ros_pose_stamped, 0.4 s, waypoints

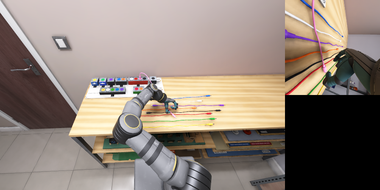R 438 -57 30, -58 -30 -76, 46 -89 0, 25, tips 14 13 90, 13 65 92, 5 36 62. Base. Camera 19 156 644, 68 -3 -73, -4 -100 0
pose: {position: {x: 0.4381, y: -0.0572, z: 0.0296}, orientation: {x: 0.911, y: 0.222, z: -0.339, w: 0.082}}
gripper: {position: 0.0248}
thumb: {thumb_x: 0.0137, thumb_y: 0.0135, thumb_z: 0.0902}
index: {index_x: 0.0133, index_y: 0.0653, index_z: 0.0916}
middle: {middle_x: 0.0055, middle_y: 0.0364, middle_z: 0.0623}
base: {forward: 0.0000, left: 0.0000, turn_left: 0.000}

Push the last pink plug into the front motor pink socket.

pose: {position: {x: 0.4220, y: -0.0657, z: 0.0071}, orientation: {x: 0.915, y: 0.235, z: -0.317, w: 0.081}}
gripper: {position: 0.0170}
thumb: {thumb_x: 0.0137, thumb_y: 0.0174, thumb_z: 0.0902}
index: {index_x: 0.0140, index_y: 0.0572, index_z: 0.0917}
middle: {middle_x: 0.0055, middle_y: 0.0367, middle_z: 0.0617}
base: {forward: 0.0000, left: 0.0001, turn_left: 0.000}
